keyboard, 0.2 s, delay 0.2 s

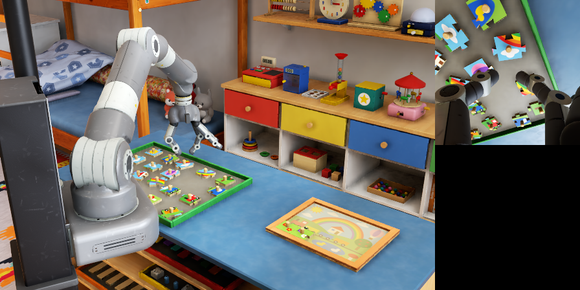R -129 758 1752, 0 100 -2, 96 1 28, 27, tips 0 -26 175, 30 123 159, 0 24 178, -30 120 161. Base. Camera 845, -1 39 92, 100 2 0

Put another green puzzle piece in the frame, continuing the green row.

> a20 f7 w24 e4 ring 0 -1 1
